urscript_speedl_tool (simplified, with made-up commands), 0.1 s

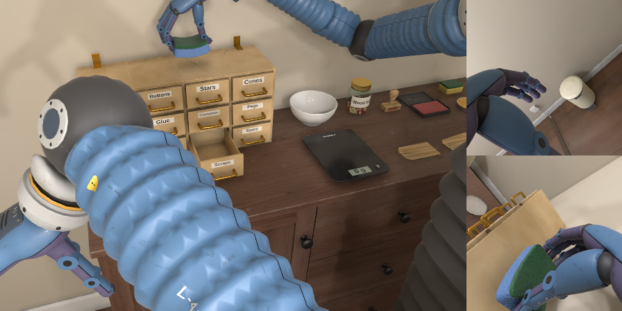R -115 445 1086, -5 98 17, -95 0 -30, 85, tips 15 -10 141, 23 91 142, 6 90 142, -10 85 138. L -207 404 273, 0 100 0, 95 0 30, 116, tips 15 27 139, 23 -111 142, 6 -111 142, -10 -112 137. Camera 753, 0 60 80, 100 0 0

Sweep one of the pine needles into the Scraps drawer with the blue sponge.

right: speedl(in_tool([-0.122, 0.070, -0.019, -0.12, 0.00, 0.03]), a=5)
right: rq_move(77)
right: set_thumb([0.000, 0.000, 0.000])
right: set_index([0.000, 0.000, 0.000])
right: set_middle([0.000, 0.000, 0.000])
right: set_ring([0.000, 0.000, 0.000])
left: speedl(in_tool([-0.001, 0.000, 0.000, 0.00, 0.00, 0.00]), a=5)
left: rq_move(0)
left: set_thumb([0.000, 0.000, 0.000])
left: set_index([0.000, 0.000, 0.000])
left: set_middle([0.000, 0.000, 0.000])
left: set_ring([0.000, 0.000, 0.000])
